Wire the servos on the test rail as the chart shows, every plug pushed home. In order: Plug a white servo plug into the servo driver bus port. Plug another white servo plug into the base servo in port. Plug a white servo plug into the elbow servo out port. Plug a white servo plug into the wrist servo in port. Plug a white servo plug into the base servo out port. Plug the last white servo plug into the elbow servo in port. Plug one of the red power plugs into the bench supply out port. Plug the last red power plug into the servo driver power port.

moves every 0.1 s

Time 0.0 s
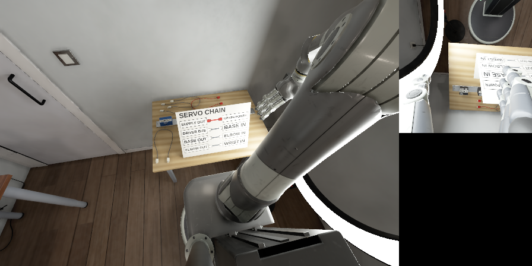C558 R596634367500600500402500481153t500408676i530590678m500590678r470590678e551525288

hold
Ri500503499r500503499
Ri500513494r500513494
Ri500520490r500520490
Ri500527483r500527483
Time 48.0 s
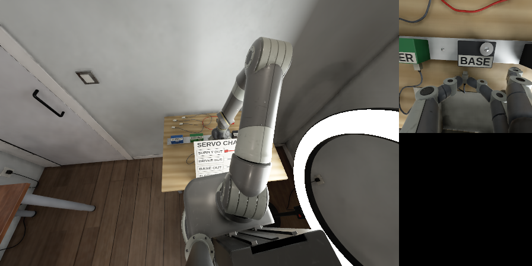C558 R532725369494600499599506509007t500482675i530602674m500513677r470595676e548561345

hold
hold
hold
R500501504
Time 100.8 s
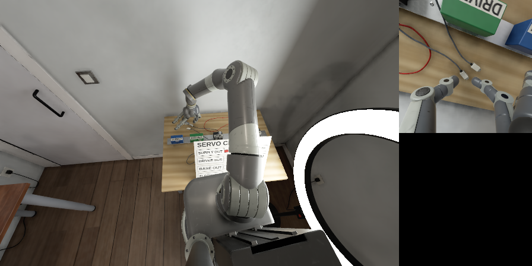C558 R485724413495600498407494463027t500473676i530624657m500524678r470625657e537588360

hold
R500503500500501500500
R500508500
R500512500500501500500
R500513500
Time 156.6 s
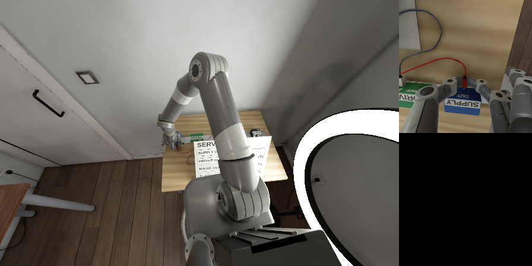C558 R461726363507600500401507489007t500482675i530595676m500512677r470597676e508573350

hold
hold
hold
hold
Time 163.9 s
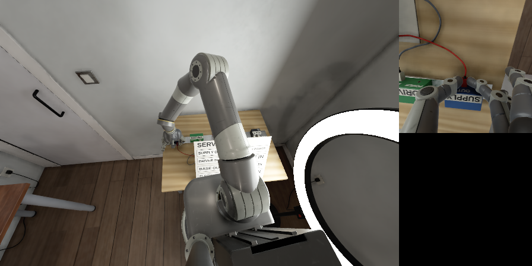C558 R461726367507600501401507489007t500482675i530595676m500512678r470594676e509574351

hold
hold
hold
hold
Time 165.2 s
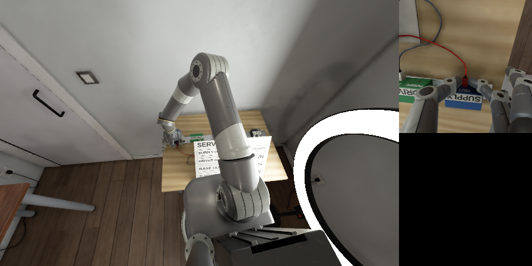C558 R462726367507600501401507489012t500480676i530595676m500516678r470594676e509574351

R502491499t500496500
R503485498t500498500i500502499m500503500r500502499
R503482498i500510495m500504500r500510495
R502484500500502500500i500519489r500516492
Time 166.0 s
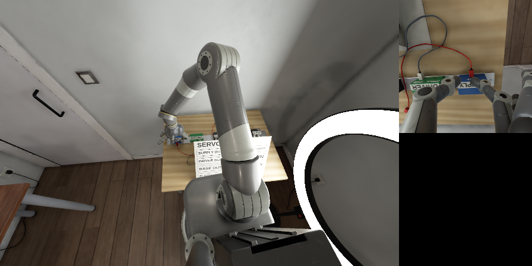C558 R466714369506600500401506509021t500477676i530621660m500521678r470620661e515565347

R518492513500526501500t500498500i500504497r500506495e516494500
R521494515500530500500i500502498e517496501
R523496516500532500500i500501499e515496500
R523498516500532501500
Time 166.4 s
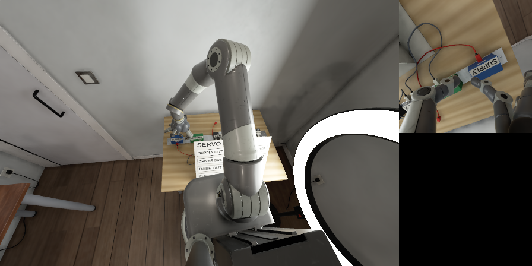C558 R475712376504600497416505554024t500476676i530624657m500522678r470624657e521563347

R523498516500533501500
R523499516500533500500
R524500516500532500500
R523501516501532500500
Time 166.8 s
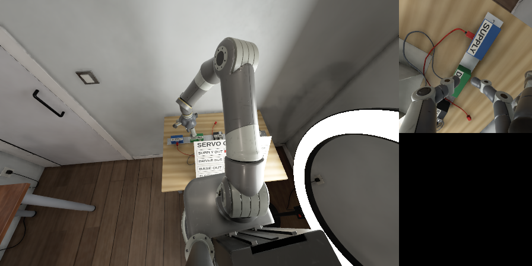C558 R486712383502600496453505588024t500476676i530624657m500522678r470624657e526562347

R524501516501532500500
R524501516501532501500
R523501516501533501500
R523501516500533500500
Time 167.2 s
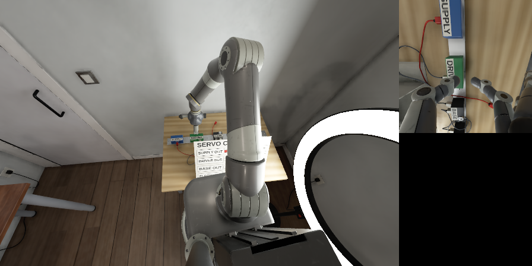C558 R496712390499600497503504600024t500476676i530624657m500522678r470624657e530562347

R523502516500532500500e508503502
R523503515501532500500e508503502
R523503515501532500500
R524502516501532500500
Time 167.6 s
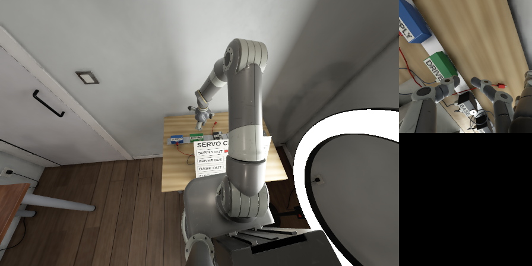C558 R506713397498600498551503586024t500476676i530624657m500522678r470624657e533563348

R523503516500532499500
R523503516500532499500
R523503516501532500500
R523502516501533500500
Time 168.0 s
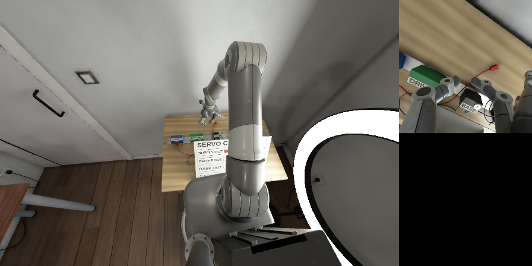C558 R517714405497600499587503549024t500476676i530624657m500522678r470624657e534565349

R523502516501533499500
R523503517501532499500
R522504517500531499500e500509506
R521505516500530499500e500510506
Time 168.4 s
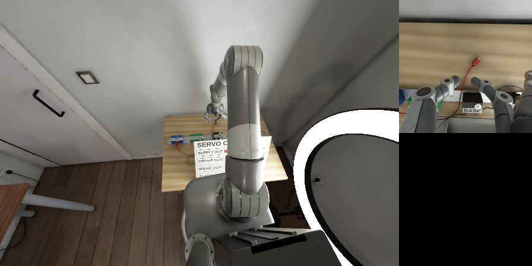C558 R527716412498600500600502501024t500476676i530624657m500522678r470624657e533568351

R519506515500528499500
R515507511500522499500
R511508509500516499500
R507509505500511499500
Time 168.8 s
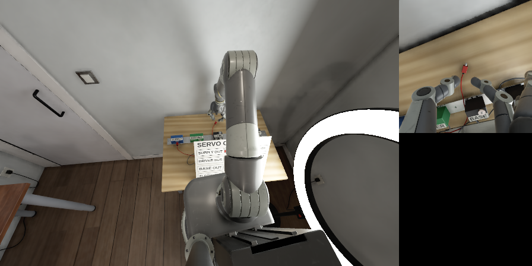C558 R533719417499600500595500469024t500476676i530624657m500522678r470624657e532573354

R503507503500507499500
R501504501
hold
hold
hold
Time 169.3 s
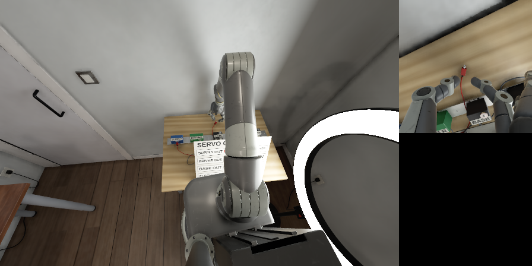C558 R534721417500600500594500465024t500476676i530624657m500522678r470624657e531575355

R499503500
R498507500
R497512500
R497516500
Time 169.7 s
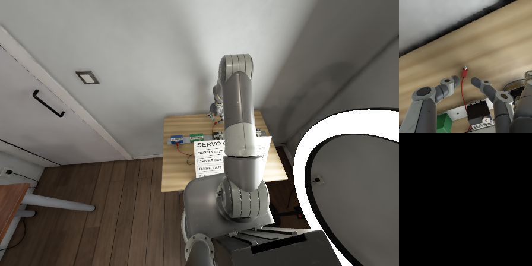C558 R533725418500600499594500466024t500476676i530624657m500522678r470624657e531577356

R498516499
R499513500
R500510500
R500508500
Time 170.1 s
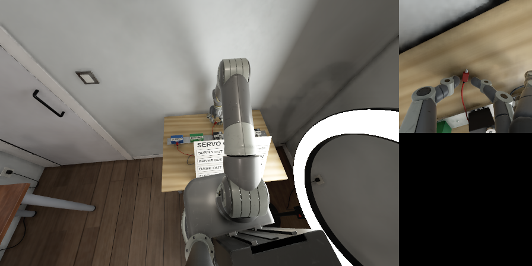C558 R532730418500600500594500466024t500476676i530624657m500522678r470624657e530582358

hold
hold
hold
Rt500504500m500495500
hold
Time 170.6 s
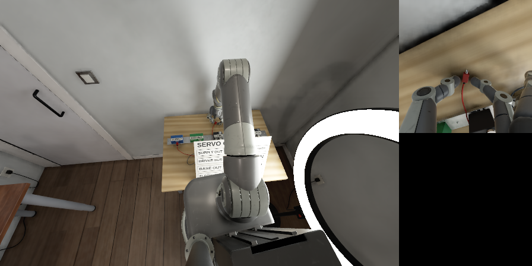C558 R532731418500600500594500466020t500477676i530624657m500520678r470624657e530583359

R500502500500500500500t500504500m500495500
Rt500504500m500495500
Rt500504500m500495500
Rt500504500m500495500
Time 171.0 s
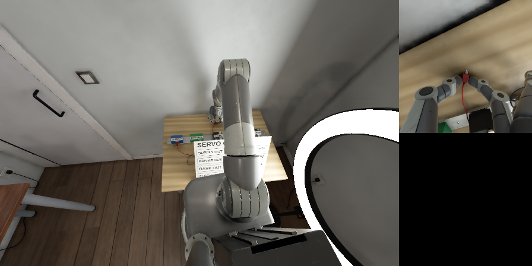C558 R532731418500600500594500466013t500480676i530624657m500516678r470624657e530583359

Rt500501500m500499500
Rt500504498i500498502m500492496r500498502
Rt500509496i500493506m500484493r500494505
Rt500513495i500493506m500480491r500493506
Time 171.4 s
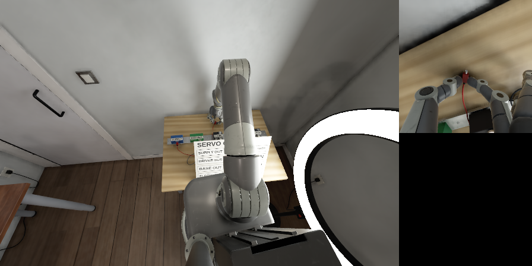C558 R532731418500600500594500466009t500481675i530620661m500513677r470621661e530583359

Ri500492506m500482492r500492506
Ri500492506r500492506
Ri500492506r500492506
R501500499t500517493i500492505m500475488r500492505
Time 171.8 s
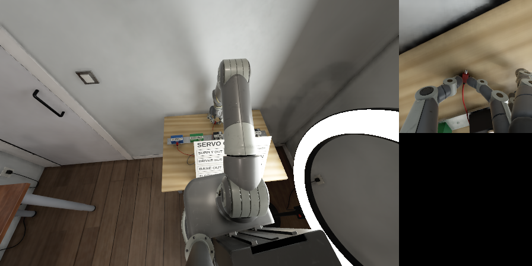C558 R532731418500600500594500466008t500481675i530612667m500513677r470613667e531583359

R501499499t500519492i500492505m500474487r500492505
R501495499i500492505m500473487r500492505
R500490499i500492505r500492504
R500490500
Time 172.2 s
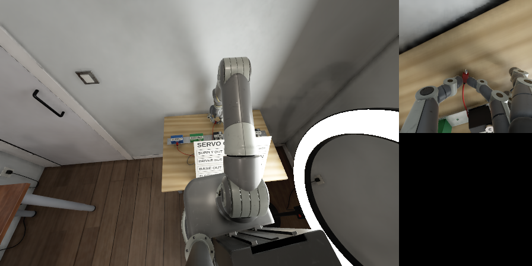C558 R532728417500600500594500465008t500482675i530601674m500513677r470601674e530581358

hold
Ri500498501m500473486r500495502
hold
hold
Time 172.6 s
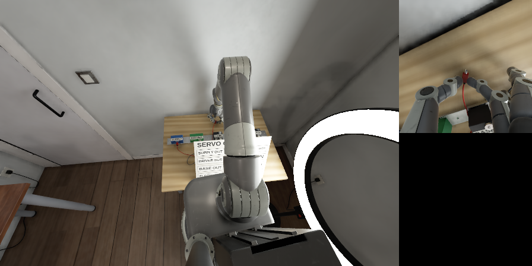C558 R532728417500600500594500466008t500482675i530599675m500513677r470596676e530580357

R500496499
R499491498500499499500
R497483494499497499500
R495476490499495498500
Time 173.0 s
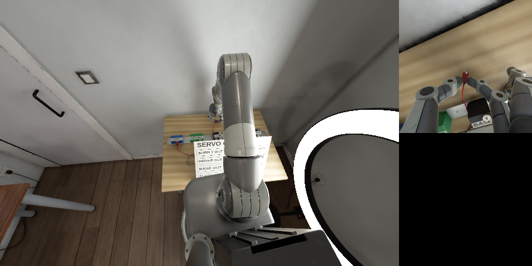C558 R532722416501600499595499469008t500482675i530599675m500513677r470595676e529576356

R493472483498492496500e489473485
R490472475498490494500e484471482
R487476470498488493500
R486481465497487493500
